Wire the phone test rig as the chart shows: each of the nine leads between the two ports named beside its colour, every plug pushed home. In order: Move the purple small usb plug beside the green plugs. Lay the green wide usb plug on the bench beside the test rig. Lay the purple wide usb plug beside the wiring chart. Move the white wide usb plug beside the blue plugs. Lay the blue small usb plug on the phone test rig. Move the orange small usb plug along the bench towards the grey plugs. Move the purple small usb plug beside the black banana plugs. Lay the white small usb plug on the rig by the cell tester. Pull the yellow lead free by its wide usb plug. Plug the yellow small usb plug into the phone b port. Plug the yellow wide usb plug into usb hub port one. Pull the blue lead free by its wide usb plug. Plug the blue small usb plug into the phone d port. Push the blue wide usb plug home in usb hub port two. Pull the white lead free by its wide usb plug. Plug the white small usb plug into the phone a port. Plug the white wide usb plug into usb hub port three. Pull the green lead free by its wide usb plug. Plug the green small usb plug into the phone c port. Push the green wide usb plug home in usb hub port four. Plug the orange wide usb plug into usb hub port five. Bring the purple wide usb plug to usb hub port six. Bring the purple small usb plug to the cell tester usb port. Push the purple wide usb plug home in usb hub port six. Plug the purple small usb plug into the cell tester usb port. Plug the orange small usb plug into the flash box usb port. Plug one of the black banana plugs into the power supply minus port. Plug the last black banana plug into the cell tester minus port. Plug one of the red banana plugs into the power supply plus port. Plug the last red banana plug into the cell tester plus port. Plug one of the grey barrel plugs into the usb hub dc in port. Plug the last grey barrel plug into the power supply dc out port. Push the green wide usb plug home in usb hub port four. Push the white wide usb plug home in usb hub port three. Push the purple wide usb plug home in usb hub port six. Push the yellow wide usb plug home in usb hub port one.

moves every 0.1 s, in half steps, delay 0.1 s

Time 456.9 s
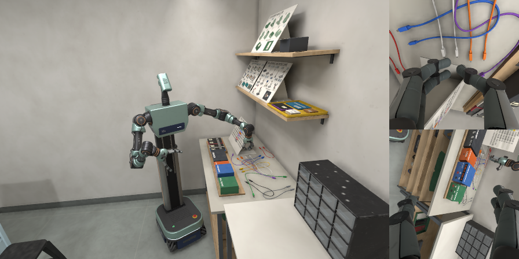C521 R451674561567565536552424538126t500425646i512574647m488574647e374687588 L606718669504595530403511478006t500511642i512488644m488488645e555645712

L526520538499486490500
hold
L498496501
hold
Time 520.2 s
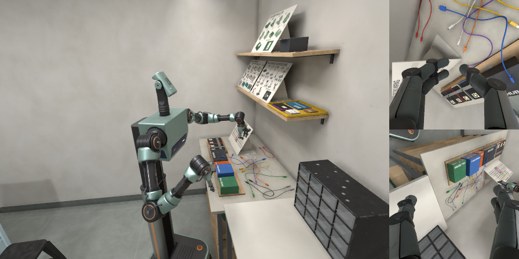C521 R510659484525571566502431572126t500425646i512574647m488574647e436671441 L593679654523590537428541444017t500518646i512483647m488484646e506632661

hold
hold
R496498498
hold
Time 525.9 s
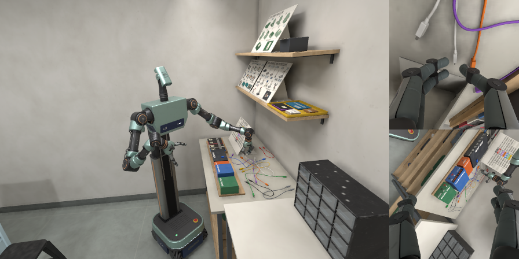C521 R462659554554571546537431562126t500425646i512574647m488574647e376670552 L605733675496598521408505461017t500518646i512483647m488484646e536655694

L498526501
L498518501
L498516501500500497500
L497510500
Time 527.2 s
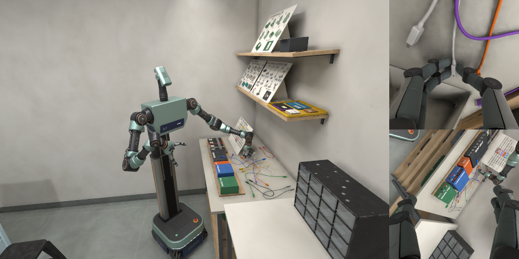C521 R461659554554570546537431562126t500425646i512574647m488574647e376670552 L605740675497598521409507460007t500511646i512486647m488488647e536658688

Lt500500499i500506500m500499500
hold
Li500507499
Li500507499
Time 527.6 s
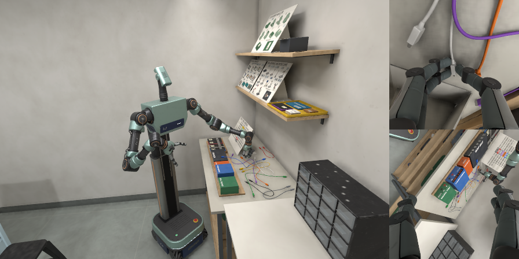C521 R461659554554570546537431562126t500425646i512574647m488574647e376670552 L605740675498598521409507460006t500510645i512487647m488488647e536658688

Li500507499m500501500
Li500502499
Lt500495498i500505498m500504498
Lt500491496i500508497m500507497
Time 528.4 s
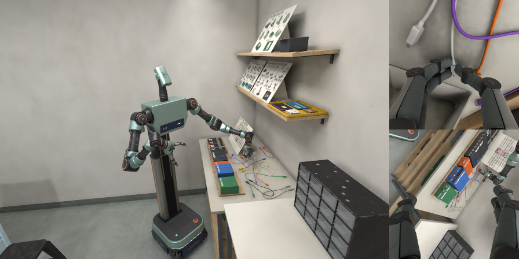C521 R461659554554571546537431562126t500425646i512574647m488574647e376670552 L605740675497598521409506460002t500509645i512489646m488489646e536658688

L513470500498512501500t500493497m500506498
L527474498498520501500t500494498i500506498m500505498
L535478492497520500500
L533478486
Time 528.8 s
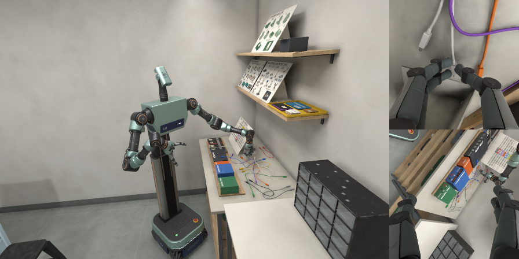C521 R462658554554571546537431562126t500425646i512574647m488574647e376670552 L609736674498598521405505469003t500509645i512490647m488489646e537656689

L524476485496492498500i500507497
L511474488494474499500
L505474491494464499500
L502476490494464499500
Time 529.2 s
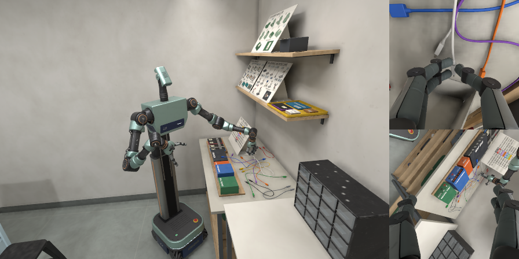C521 R462659554554571546537431562126t500425646i512574647m488574647e376670552 L613731671497598517408504460003t500509645i512490647m488489646e541654684

L501478489496464501500
L501478486494464502500
L499480480494464502500
L496482480494464502500
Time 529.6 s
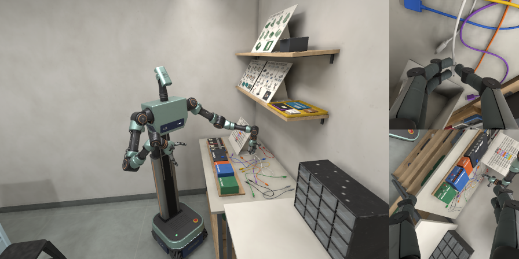C521 R462659554554571546537431562126t500425646i512574647m488574647e376670552 L614727668492599512422501437003t500509645i512490647m488489646e544651683

L493484480495464504500
L492484478495464504500
L490486472495464504500
L488486471497464503500
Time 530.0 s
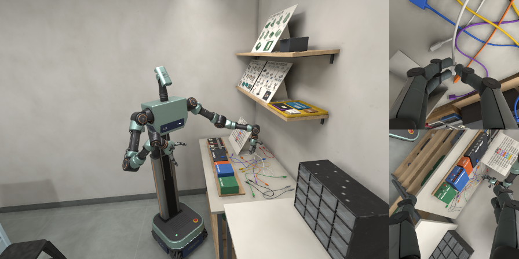C521 R462659554554571546537431562126t500425646i512574647m488574647e376670552 L613724663487599506442497419003t500509645i512490647m488489646e545649681

L487486469497464503500
L485486466495464504500
L481484459495464504500
L479482453497466505500
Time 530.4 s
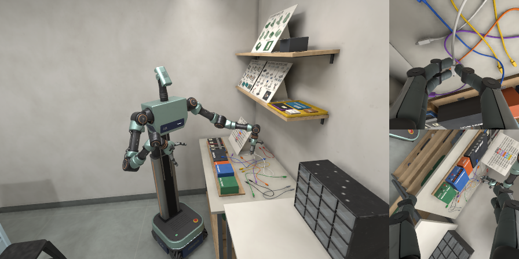C521 R462659554554571546537431562126t500425646i512574647m488574647e376670552 L611722656484599499465494407003t500509645i512490647m488489646e545650680

L484486469498478504500
hold
hold
hold
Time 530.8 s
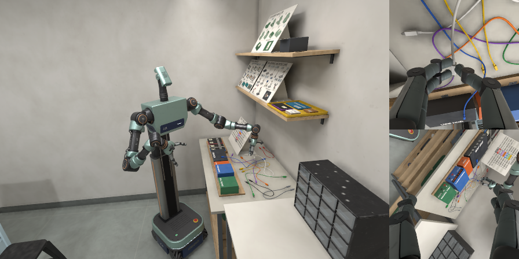C521 R462659554554571546537431562126t500425646i512574647m488574647e376670552 L609720650482598496478492403003t500509645i512490647m488489646e545651679

hold
L487486466497490500500
L478476433496478501500
L472472417497474503500
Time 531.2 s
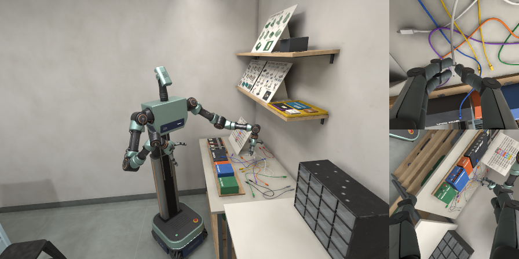C521 R462659554554571546537431562126t500425646i512574647m488574647e376670552 L607719646482598494483491402003t500509645i512490647m488489646e544651679

L474472415498474504500
L474470415498476504500
L475472417500476503500
L472474417501478502500
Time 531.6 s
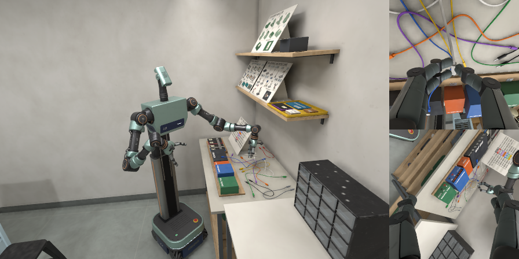C521 R462659554554571546537431562126t500425646i512574647m488574647e376670552 L602713628482598489501489401003t500509645i512490647m488489646e543654673

L470478423503480503500
L476484447507478505500
L487490472512474505500
L488494476514476504500
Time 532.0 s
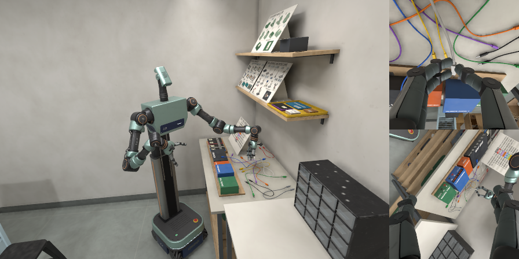C521 R461659554554571546537431562126t500425646i512574647m488574647e376670552 L598710615481598490518494402003t500509645i512490647m488489646e541655663

L482492466510482502500
L466488447
L457484432
L447484427499502498500
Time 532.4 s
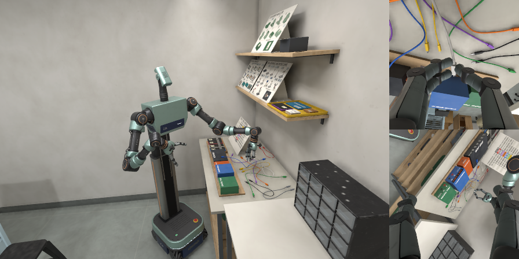C521 R462659554554571546537431562126t500425646i512574647m488574647e376670552 L593708605480598494528500404003t500509645i512490647m488489646e540655656

L444486430
L441488432497500500500
L438488435497500500500
L435488437
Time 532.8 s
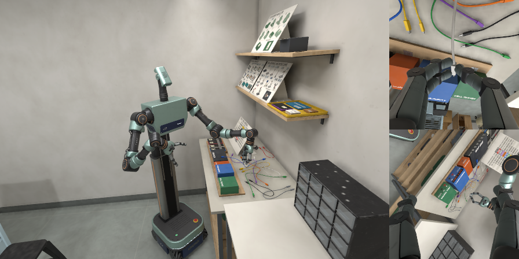C521 R461659554554571546537431562126t500425646i512574647m488574647e376670552 L581706590481598493528498404003t500509645i512490647m488489646e534659647

L434490440500498500500
L430492438500496500500
L430496444500496500500
L427506449503494500500
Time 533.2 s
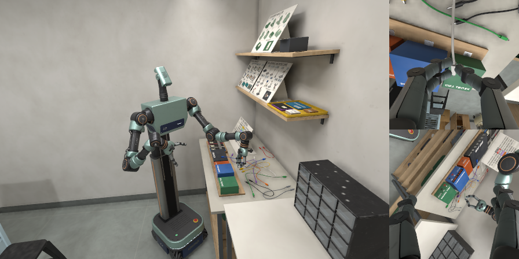C521 R461659554554571546537431562126t500425646i512574647m488574647e376670552 L567704577481598492529498404003t500509645i512490647m488489646e525662638

L426520455504494502500
L427532459505492503500
L432540465505492503500
L448546475505494503500
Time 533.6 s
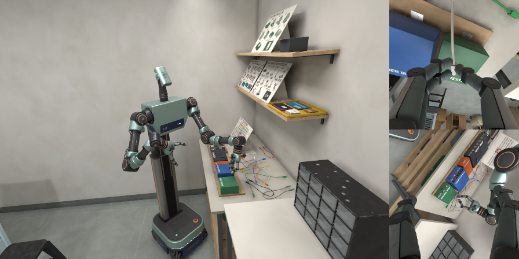C521 R461659554554570546537431562126t500425646i512574647m488574647e376670552 L552709567480598495534502406003t500509645i512490647m488489646e514664631

L463548484505496503500
L484528493
hold
hold
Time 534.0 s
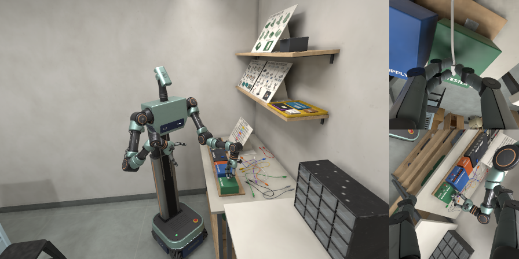C521 R461659554554570546537431562126t500425646i512574647m488574647e376670552 L546717564479598497537505407003t500509645i512490647m488489646e509665628

hold
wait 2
L500500503
L501500504
hold
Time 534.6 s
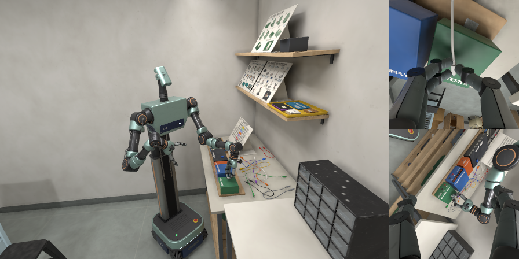C521 R461659554554570546537431562126t500425646i512574647m488574647e376670552 L546717564479598497537505407003t500509645i512490647m488489646e509665628

hold
hold
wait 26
L498506501
L498514501
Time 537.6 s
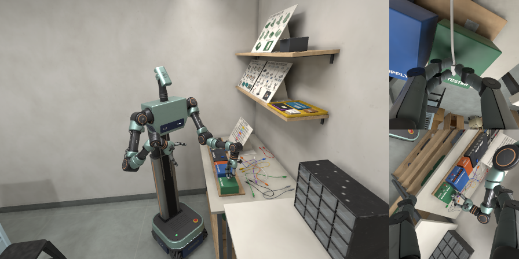C521 R461659554554570546537431562126t500425646i512574647m488574647e376670552 L546717564479598497537505407003t500509645i512490646m488489646e509665628

L500520503
L500518503500498500500
L500512503
hold
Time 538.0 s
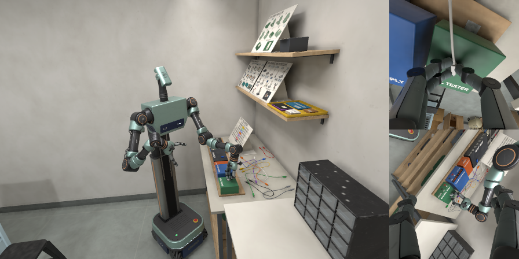C521 R461659554554570546537431562126t500425646i512574647m488574647e376670552 L546721564479598497537505407003t500509645i512490646m488489646e509665628

Lt500492497i500507498m500506498
Lt500491496i500508498m500507498
Lt500490495i500509497m500508497
hold
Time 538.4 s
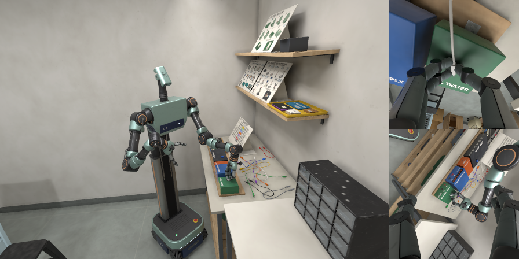C521 R461659554554570546537431562126t500425646i512574647m488574647e376670552 L546721564479598497537505407002t500509645i512490646m488489646e509665628

hold
hold
Lt500494497i500507498m500506498
Lt500501499i500500499m500500499
Lt500507500i500495500m500496500
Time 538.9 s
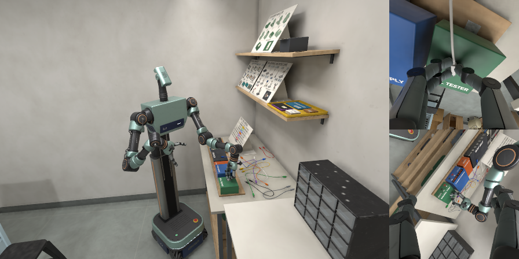C521 R461659554554570546537431562126t500425646i512574647m488574647e376670552 L546721564479598497537505407002t500509645i512490646m488489646e509665628

Lt500507500i500494500m500495500
R500498503 Lt500507501i500493501m500495501
Lt500504501i500493502
Lt500503501i500493502m500499500
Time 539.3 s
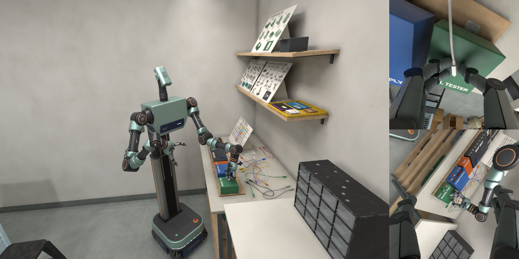C521 R461659554554570546537431562126t500425646i512574647m488574647e376670552 L546721564479598497537505407012t500515645i512487645m488485646e509665628

Lt500503501
hold
Li500495502
L498502504
Lt500502501
hold
hold
Li500496502
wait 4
L498484504m500499500
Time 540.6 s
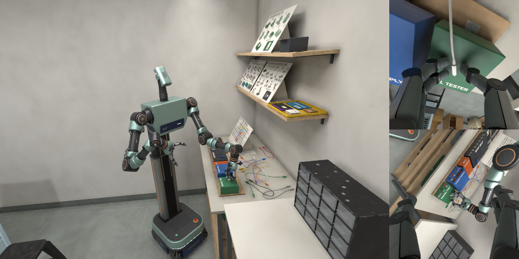C521 R461659554554570546537431562126t500425646i512574647m488574647e376670552 L546721564479598497537505407017t500518646i512484647m488484646e509665628

L498464504
L498442501t500499500i500499500
L504432505500502500500i500502499
L525444518497504500500i500503499
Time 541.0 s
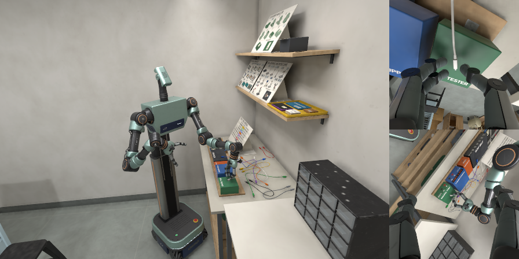C521 R461659554554570546537431562126t500425646i512574647m488574647e376670552 L546715564479598497537505407020t500519646i512480648m488483647e508665628

L552470535494508499500
L570492556491510502500
L576502572490512503500
L566512586492512506500
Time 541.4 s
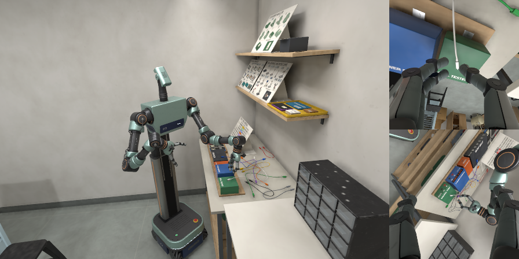C521 R461659554554570546537431562126t500425646i512574647m488574647e376670552 L555707570479598494533502405017t500518646i512483647m488483647e516664633

L554516593496510511500
L542520595501508510500
L538522596505504509500
L535526596508500506500
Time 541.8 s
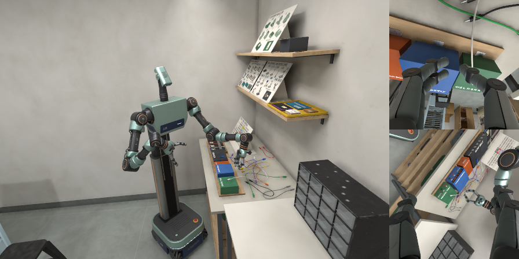C521 R462659554554570546537431562126t500425646i512574647m488574647e376670552 L568711589472596493525500403017t500518646i512483647m488483647e526665647

L537526597511498504500
L538526599514496501500
L538522599516496500500
L537520597516496497500
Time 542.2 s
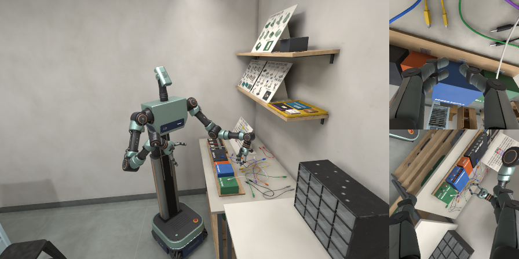C521 R461659554554570546537431562126t500425646i512574647m488574647e376670552 L576716609469595500526508404017t500518646i512483647m488483647e531664659

L533516590515494496500
L522510557510496497500
L507502520
hold
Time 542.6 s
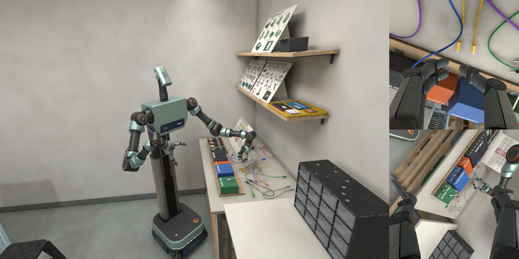C521 R462658554554571546537431562126t500425646i512574647m488574647e376670552 L583720627470595508530517406017t500518646i512483647m488483647e534662668

hold
L497498500
hold
hold
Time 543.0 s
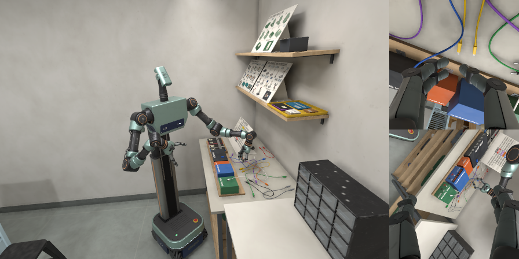C521 R462659554554570546537431562126t500425646i512574647m488574647e376670552 L583720627470595508530518406017t500518646i512483647m488483647e535662667

hold
L496498501
hold
hold
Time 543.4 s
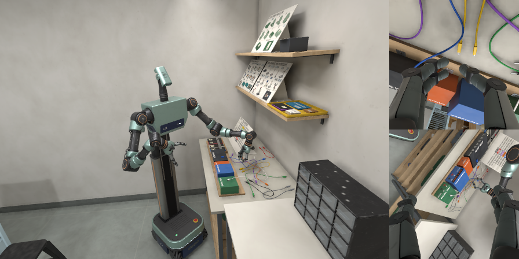C521 R462659554554571546537431562126t500425646i512574647m488574647e376670552 L583720627471595508530518406017t500518646i512483647m488483647e534662668

hold
L506518482500504500500
L512538464500508500500
L509546467
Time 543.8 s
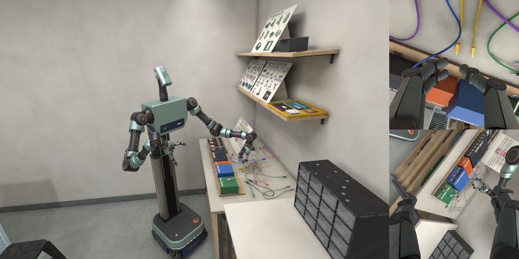C521 R461658554554571546537431562126t500425646i512574647m488574647e376670552 L583723624470595509528517406017t500518646i512483647m488483647e535662665

L505546481500504500500
L502542496
L498536504
L494528515
